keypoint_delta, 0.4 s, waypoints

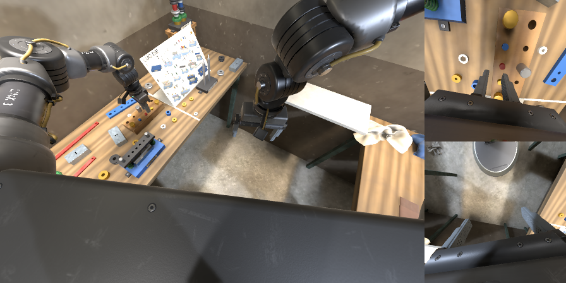R 133 401 245, 0 100 0, -99 0 12, 110. L -360 605 535, 0 100 0, -77 0 64, 28. Base. Camera 699, 0 88 48, 100 0 0

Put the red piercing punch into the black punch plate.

R500500500 L480538503497501494505501504 B500500500
